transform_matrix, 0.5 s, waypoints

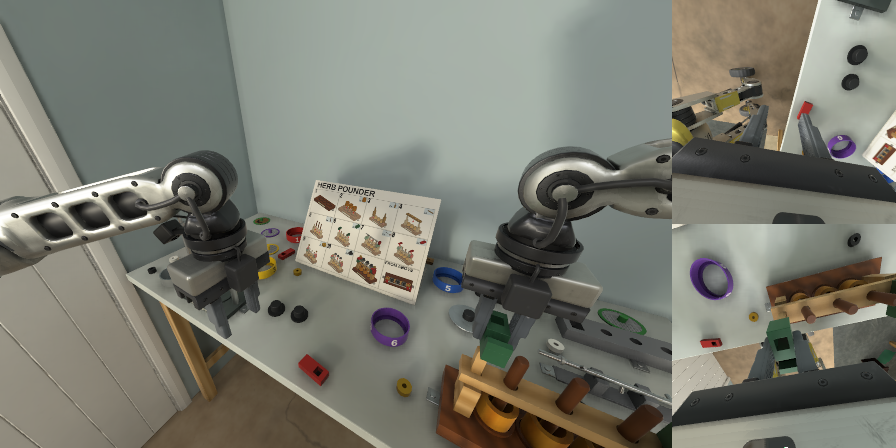R 385 -131 210, 0 0 -100, -24 -97 0, 25. L 329 230 201, 0 0 -100, 96 -27 0, 43. Base. Camera 129 24 476, 87 23 -44, 26 -97 0
right matrix: 0.970 -0.243 -0.002 0.385 -0.243 -0.970 -0.001 -0.131 -0.002 0.002 -1.000 0.210; gripper: 0.025
left matrix: 0.269 0.963 -0.002 0.329 0.963 -0.269 -0.002 0.230 -0.002 -0.001 -1.000 0.201; gripper: 0.043
base: 0.000 0.000 0.000

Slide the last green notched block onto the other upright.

right matrix: 0.970 -0.242 -0.003 0.385 -0.242 -0.970 -0.001 -0.131 -0.002 0.002 -1.000 0.183; gripper: 0.000
left matrix: 0.269 0.963 -0.002 0.329 0.963 -0.269 -0.002 0.230 -0.003 -0.001 -1.000 0.201
